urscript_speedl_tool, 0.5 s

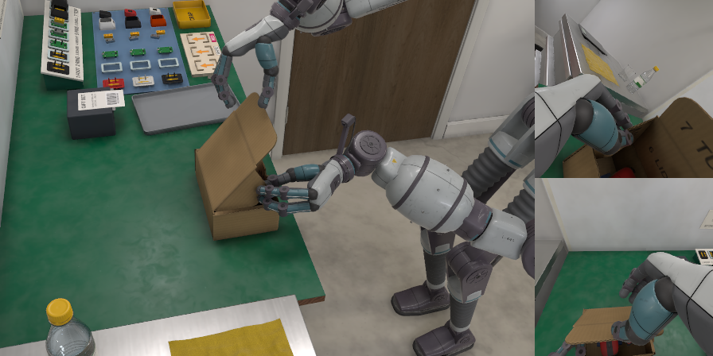R -3 657 952, 3 89 -45, -99 8 9, 46, tips 21 24 153, 30 91 155, 6 91 154. L 46 807 839, -99 14 -3, -3 0 100, 0, tips 23 -45 153, 30 -64 155, 6 -65 155. Base. Camera 1731, 4 68 74, 100 -6 0

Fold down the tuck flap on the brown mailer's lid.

speedl(in_tool([0.096, -0.012, 0.116, 0.29, -0.45, -0.27]), a=5) # right
rq_move(156) # right
set_thumb([0.000, 0.000, 0.000]) # right
set_index([0.000, 0.000, 0.000]) # right
set_middle([0.000, 0.000, 0.000]) # right
speedl(in_tool([0.000, 0.000, 0.000, 0.00, 0.00, 0.00]), a=5) # left
rq_move(255) # left
set_thumb([0.000, 0.000, 0.000]) # left
set_index([0.000, 0.000, 0.000]) # left
set_middle([0.000, 0.000, 0.000]) # left
set_base([0.000, 0.000, 0.000])
